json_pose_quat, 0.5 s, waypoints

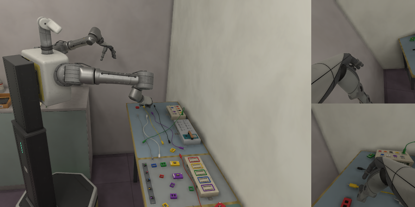R 699 -164 37, 31 52 -79, 86 -51 0, 9, tips 17 33 122, 18 69 124, 7 47 80, -11 43 71. L 636 223 334, 0 0 -100, -100 0 0, 104, tips 9 10 133, 25 -112 135, 7 -113 135, -11 -113 131. Base. Camera -545 -1464 901, 65 63 -42, 71 -70 5
{"right": {"position": [0.699, -0.164, 0.037], "rotation": [0.160, -0.824, -0.467, -0.277], "gripper": 0.009, "thumb": [0.017, 0.033, 0.122], "index": [0.018, 0.069, 0.124], "middle": [0.007, 0.047, 0.080], "ring": [-0.011, 0.043, 0.071]}, "left": {"position": [0.636, 0.223, 0.334], "rotation": [0.000, 0.707, -0.707, -0.001], "gripper": 0.104, "thumb": [0.009, 0.010, 0.133], "index": [0.025, -0.112, 0.135], "middle": [0.007, -0.113, 0.135], "ring": [-0.011, -0.113, 0.131]}, "base": [0.000, 0.000, 0.000]}

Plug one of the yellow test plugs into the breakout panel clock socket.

{"right": {"position": [0.703, -0.157, 0.029], "rotation": [0.160, -0.824, -0.466, -0.281], "gripper": 0.007, "thumb": [0.017, 0.035, 0.122], "index": [0.018, 0.067, 0.124]}, "left": {"position": [0.636, 0.224, 0.335]}}
